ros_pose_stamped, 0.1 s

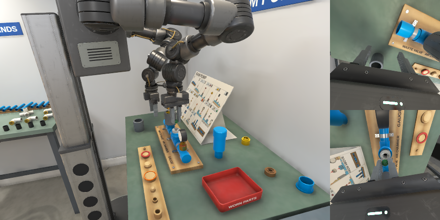R 306 -114 143, 0 0 -100, -100 -7 0, 18. L 262 116 102, 0 0 -100, 1 -100 0, 74. Base. Camera 59 -794 491, 26 89 -38, 95 -31 -6
right_pose: {position: {x: 0.3063, y: -0.1137, z: 0.1430}, orientation: {x: 0.732, y: -0.682, z: 0.000, w: 0.002}}
right_gripper: {position: 0.0177}
left_pose: {position: {x: 0.2617, y: 0.1157, z: 0.1023}, orientation: {x: -1.000, y: -0.005, z: 0.001, w: 0.001}}
left_gripper: {position: 0.0742}
base: {forward: 0.0000, left: 0.0000, turn_left: 0.000}

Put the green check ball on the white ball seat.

right_pose: {position: {x: 0.3046, y: -0.1173, z: 0.1429}, orientation: {x: 0.728, y: -0.686, z: -0.001, w: 0.000}}
right_gripper: {position: 0.0146}
left_pose: {position: {x: 0.2627, y: 0.1130, z: 0.1022}, orientation: {x: -1.000, y: 0.000, z: 0.001, w: 0.002}}
